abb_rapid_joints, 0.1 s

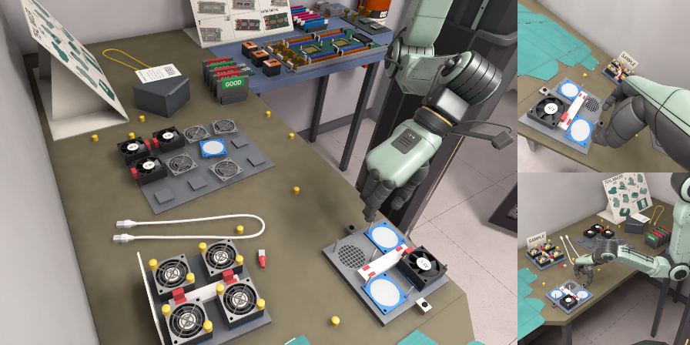R joints -45 -10 127 -28 -91 47, 408 211 95, 1 4 -100, 99 -15 0, 31, tips 19 22 149, 20 91 150, 8 53 89, -13 48 80. Torso joints 745. Base. Camera 889 398 594, -48 -55 -69, -79 61 5
MoveAbsJ [-45.0,-10.5,127.4,-28.0,-91.0,47.4], vmax, fine, tool0;
g_MoveTo 30.8;
Set_thumb [19.5,21.9,148.7];
Set_index [20.0,90.7,150.1];
Set_middle [8.1,52.8,89.4];
Set_ring [-13.3,48.0,80.1];
Set_torso [745.4];
Set_base [0.0,0.0,0.0];

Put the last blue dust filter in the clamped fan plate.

MoveAbsJ [-35.6,-11.2,129.0,-24.9,-89.4,40.7], vmax, fine, tool0;
g_MoveTo 30.9;
Set_thumb [19.5,21.3,148.7];
Set_index [19.8,90.8,150.0];
Set_middle [8.1,53.1,88.8];
Set_ring [-13.3,48.4,79.6];
